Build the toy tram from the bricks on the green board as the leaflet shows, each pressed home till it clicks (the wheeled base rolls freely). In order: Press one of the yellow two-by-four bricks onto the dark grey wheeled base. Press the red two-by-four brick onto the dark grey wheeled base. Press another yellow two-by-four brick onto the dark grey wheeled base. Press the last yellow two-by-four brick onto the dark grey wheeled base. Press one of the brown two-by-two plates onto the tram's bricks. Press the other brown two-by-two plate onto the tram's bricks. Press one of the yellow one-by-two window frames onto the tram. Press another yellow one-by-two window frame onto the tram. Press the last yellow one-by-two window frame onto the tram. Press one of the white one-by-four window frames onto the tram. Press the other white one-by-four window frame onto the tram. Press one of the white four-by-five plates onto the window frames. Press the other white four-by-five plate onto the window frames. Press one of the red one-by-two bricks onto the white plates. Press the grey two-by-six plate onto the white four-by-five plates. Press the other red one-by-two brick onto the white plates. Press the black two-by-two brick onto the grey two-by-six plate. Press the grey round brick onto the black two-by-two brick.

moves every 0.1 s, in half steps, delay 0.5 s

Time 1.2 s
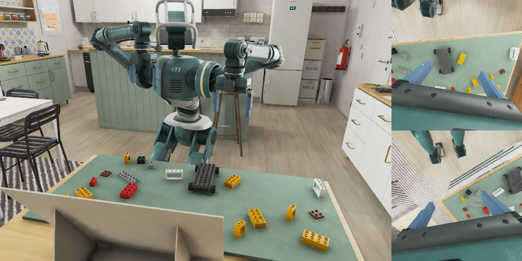C521 R451557530500600500586500449110e394515576 L538572473500600500586500450110e585529531

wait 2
L500500497499500501500
L503502492496502501500
L506504486491504503500
L505506482487504504500e510510507
L505506476484506504500e511510509
L506504472480508505500e514516509
L506506466477510505500e517526506
L504506460474512505500e517528506
L501504455470514506500e517530506
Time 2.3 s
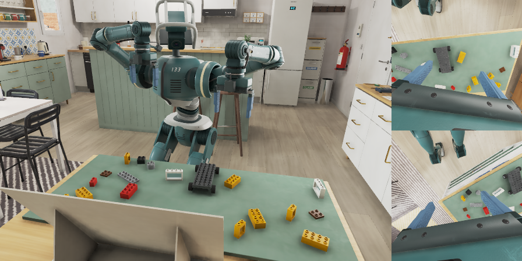C521 R451557530500600500586500449110e394515576 L538572472499600496586499448110e586530531

L497502453466516505500e518536507
L491498450463520505500e515538505
L484492446460522505500
L474486444456524503500
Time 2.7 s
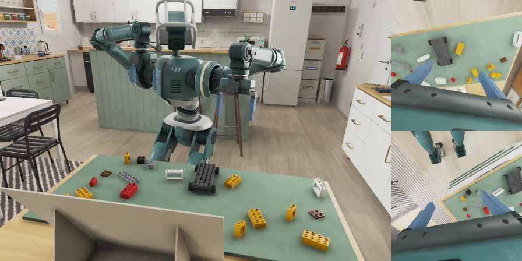C521 R451557530500600500586500449110e394515576 L540573466495598483583494444110e588534533

L464478445452528502500
L452468447448532500500e503550489
L437456452445534500500e499556482
L423442457439536500500e495552477
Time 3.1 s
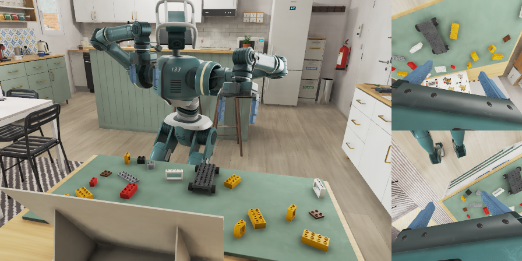C521 R451557530500600500586500449110e394516576 L539573456488591461576483437110e592541534

L419428464436532503500
L440428469443518513500
L472440471457506527500
L495452477471502536500e514474520
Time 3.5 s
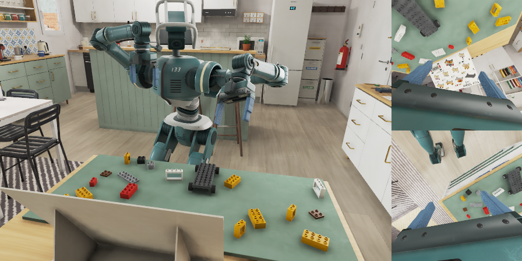C521 R451557530500600500586500449110e394515576 L533569444476573436563461433110e594551533

L502460487478506538500e514480523
L499464496478512535500e514478526
L491472503474520528500
L481480512473530518500
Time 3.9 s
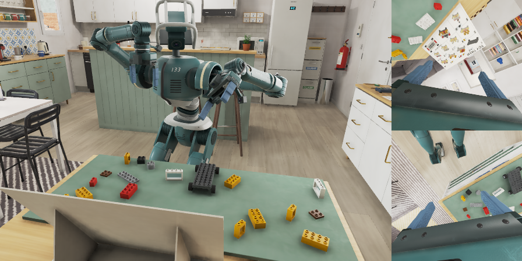C521 R451557529500600500586500449110e394516576 L518555436459539418551435444110e592559529

L471488522470538509500
L457502530463542496500e497524486
L436514534455544482500e485538470
L416528539450546473500
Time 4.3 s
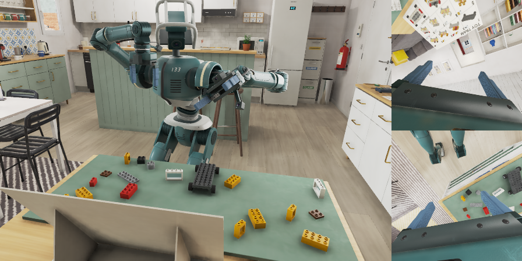C521 R451557530500600500586500449110e394516576 L516546432449510415565440454110e594554534

L408546546448546466500
Re500498500 L407556553450548462500e464526451
L411566557453550456500e463512450
L414580563450554451500e456506448
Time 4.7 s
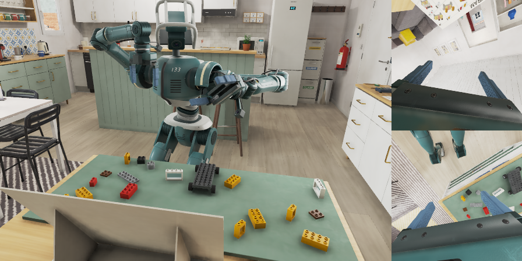C521 R451557530500600500586500449110e394515576 L511543436428488431557433453110e595556534

L427594559456552448500e456500451
L449596551460548447500e457494458
L468596542463546444500e456486459
Re500496500 L487594532466542444500e457478464
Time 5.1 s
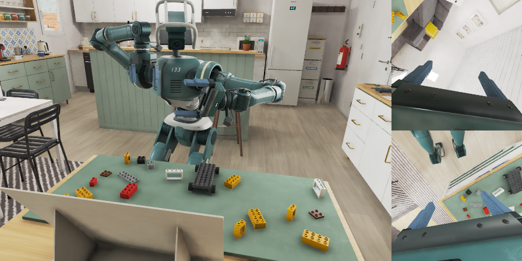C521 R451557529500600500586500449110e394516577 L493552445408488463525409467110e589564525

Re501498501 L504588518467540443500e458474468
L521580508470536440500e460472472
Re499506499 L534566495472530441500e461468476
L544554485473526443500e465468481
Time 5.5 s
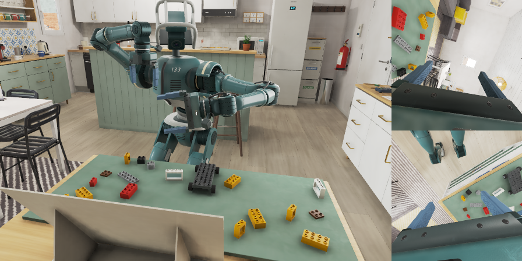C521 R451557529500600500586500449110e394515577 L477570457402519500481402499110e579564514

L553540477477522444500e465466484
L557526473480518447500e468464487
L559514472480514450500e471466489
L557504470481510454500e476472492
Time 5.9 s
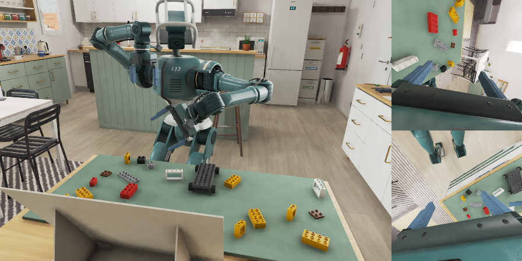C521 R451557529500600500586500449110e394515577 L477589462422560517447422531110e571559507

L553496471484508460500e478472494
L549490473487506466500
L542488477489502471500
L534488481491500476500
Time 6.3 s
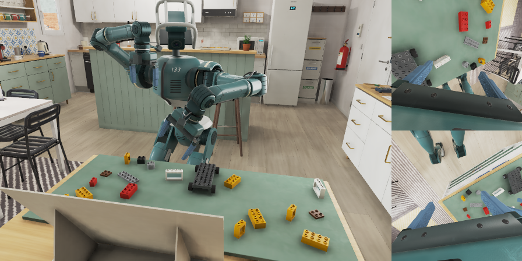C521 R451557530500600500586500449110e394516576 L487599458456588515428455553110e563551504

L526488486493502481500
L517492492496502487500
L510496496
hold
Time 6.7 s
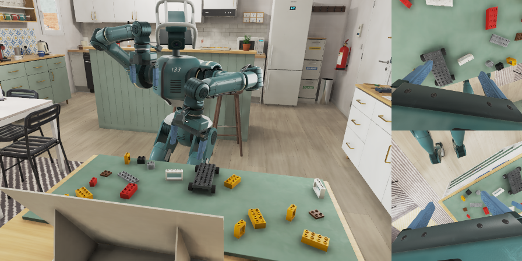C521 R451557530500600500586500449110e394516576 L499598452485599505423485562110e559545503

hold
hold
B501503503
B504511508
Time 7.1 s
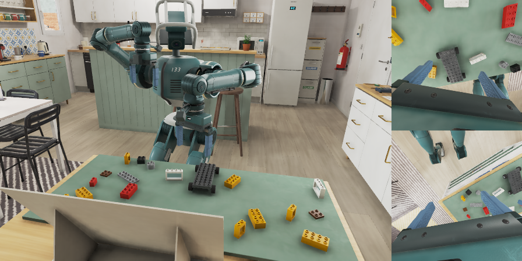C521 R451557530500600500586500449110e394516576 L505596449499600500422499563110e557543502

B506519515
B508526520
L501502499 B509530523
B510530523
B509527520
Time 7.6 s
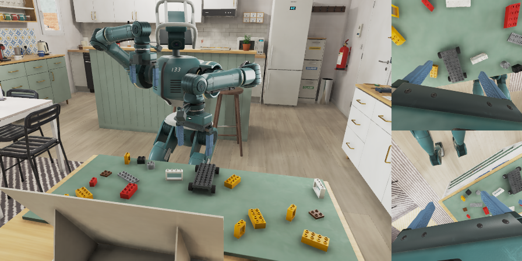C521 R451557529500600500586500449110e395516576 L506596449500600500422500562110e558543502

B507521516
B504514511
B502506505
B503506505
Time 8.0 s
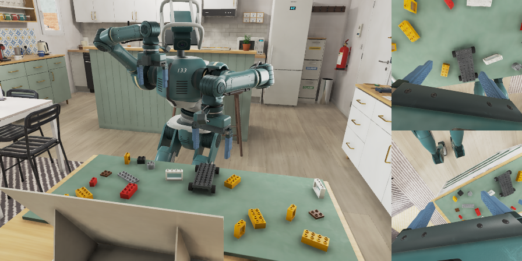C521 R463557520500600500589500454110e404516563 L522596442500600500419500558110e571543499

B506512510
B509521517
B512528521
B513530523
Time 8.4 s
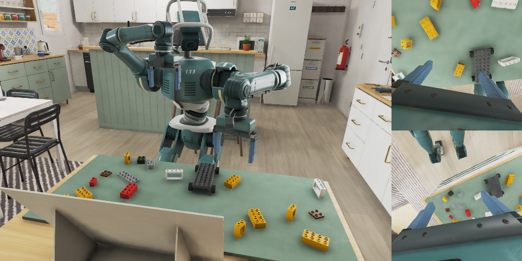C521 R475557511500600500591500458110e413516552 L537596437500600500416499554110e583543496

B513529522
B511525519
B508518514
B504509508
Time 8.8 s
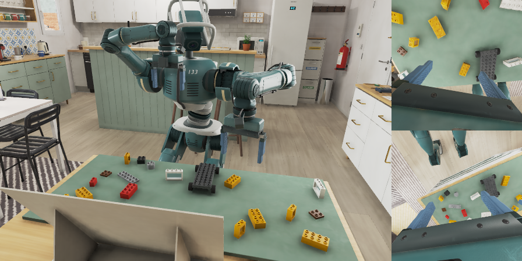C521 R480557507500600500592500461110e418516545 L545596434500600500414500552110e589543494

B502505504
B505509507
B510518514
B515526521
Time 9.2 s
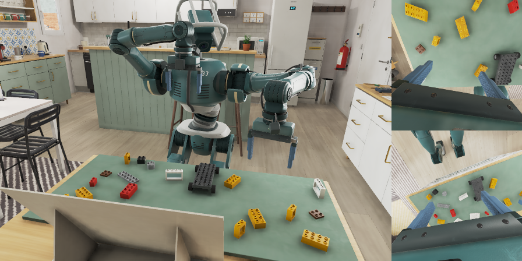C521 R496557496500600500594500467110e431516531 L565596427500600500411500546110e605543490

B517529524
B517529523
B514526520
B510519515
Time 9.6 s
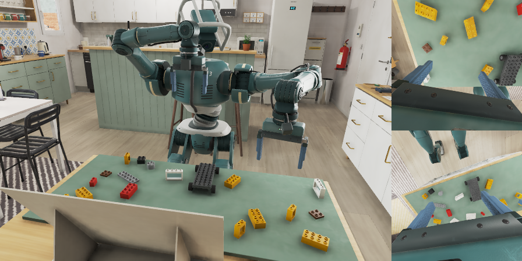C521 R500557493500600500595500469110e435516526 L570595426500600500410500544110e610543489

B506510508
hold
hold
hold
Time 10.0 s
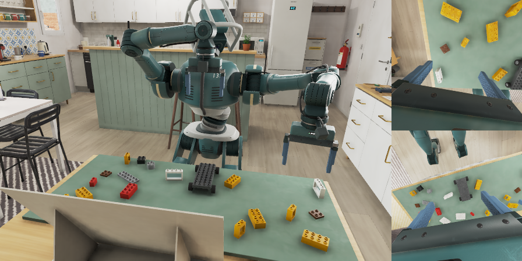C521 R515557482500600500597500475110e448516511 L590596420500600500407500538110e625543486

hold
hold
hold
R499500499500500500463 L499500499500500500468
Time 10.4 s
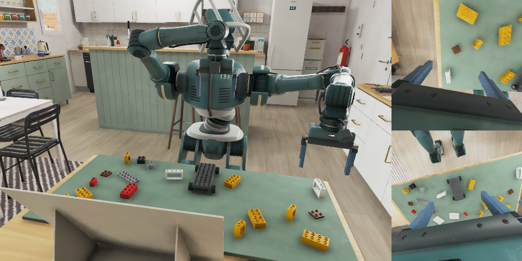C521 R523557477500600500598500478110e454516504 L599596417500600500406499535110e632543485

R494506497 L493502498
R485512493500502500500 L483506497500502500500
R469522485500506500500 L469510494500508500500
R455532479500512500500 L455516490500516500500
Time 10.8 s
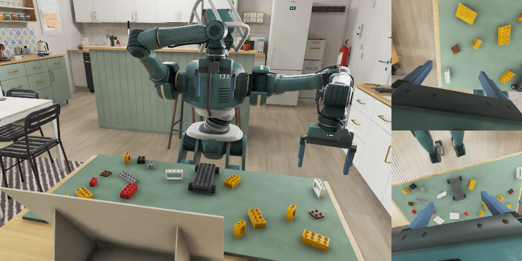C521 R522557478500600500598500478110e454516505 L599596418500600500406500535110e631543485

R443544472500522500500 L445520489500528500500
R434550466500536500500 L438522487500542500500
R426556463500550500500 L430524484500552500500
R420560460500560500500e447520514 L420526483500560500500
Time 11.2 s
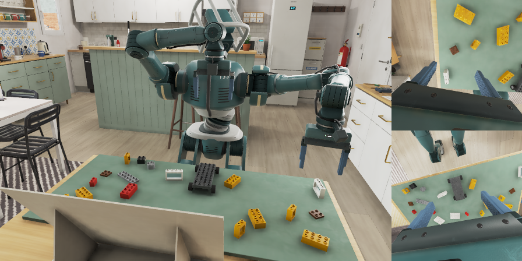C521 R520559477500600500597500477108e453516505 L596597417500600500407500536087e631543484

R417560460500564500500 L416528481500564500500
R416562458500566500500 L414530482501566501500
R417562460500566500500 L420530483501564501500
R418562457499566501500 L425532483500560500500
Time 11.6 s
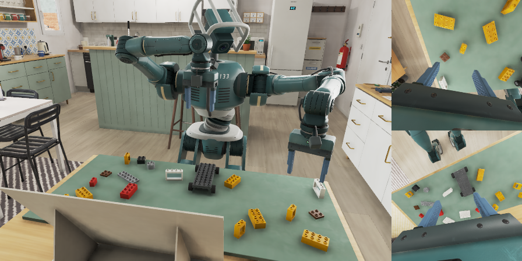C521 R507569470500600500590500457073e443521505 L584601414500600500419500558078e624544479

R418562457499566501500 L435536484499548501500
R416562458500566500500e472524508 L447540487499536501500
R417560460500564500500e476524507 L465540492500522500500
R420560460499562501500e482528501 L477540497500512500500
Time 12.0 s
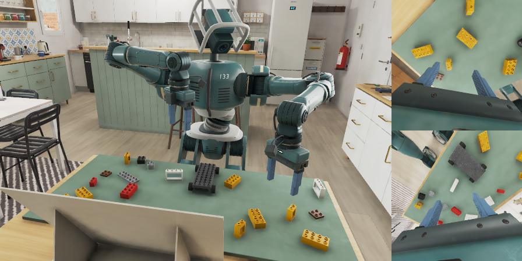C521 R490582461500600500560500420073e432526507 L566607410500600501454499589078e612547471

R424558462499554501500e484528501 L490534498
R430552464500544500500 L499524499
R437544469499530501500
R451538475499516501500 L501504501
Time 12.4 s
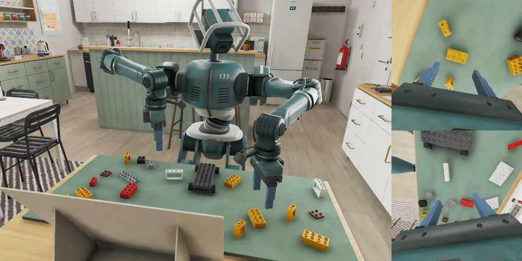C521 R472595452500600500515500401073e425532509 L553615407500600500485500599078e600552467

R466526482
R479516490
R490508496500500500500
hold
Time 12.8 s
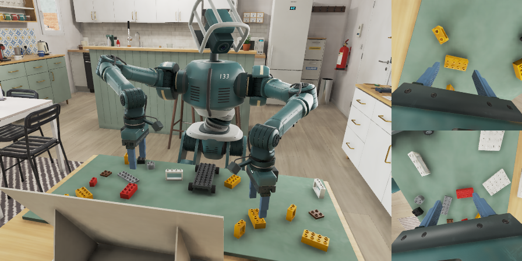C521 R456607444500600501478501403073e422538509 L551622407500600500489500599078e597555465

hold
hold
hold
L500504500
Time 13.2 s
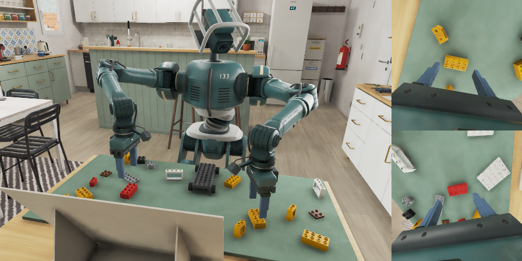C521 R449612441500600500473500404073e421543508 L552622407500600500488500599078e597555466

L500512500
L501524499
L503534497
L503538497
L501538499
L500528500
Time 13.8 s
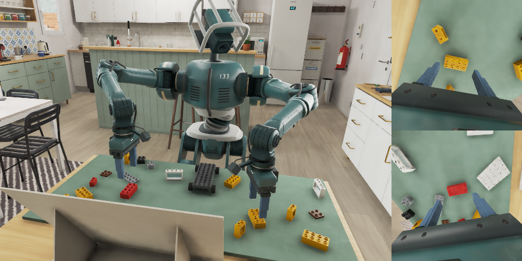C521 R449612441500600500473500404073e421543508 L552622407500600500488500599078e597556466

L500518500
hold
hold
L500498500500500500474
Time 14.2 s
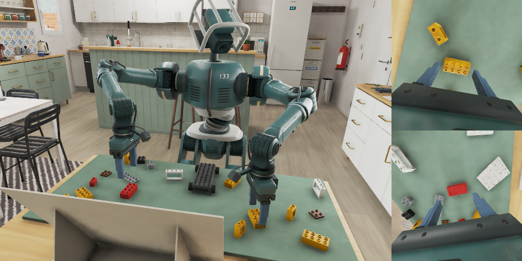C521 R450612441500600500473500404073e421543508 L552628407500600500488500599078e596559465

hold
L500500500
hold
hold
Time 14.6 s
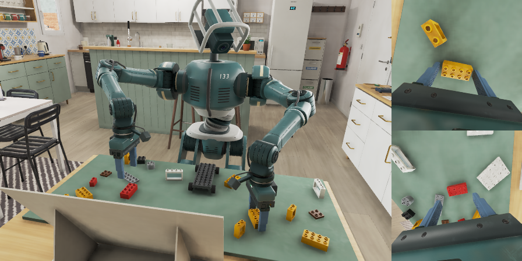C521 R450612441500600500473500404073e421543508 L552633407500600500488500599078e596561465

hold
hold
hold
Re500500500 L500492500e500488500
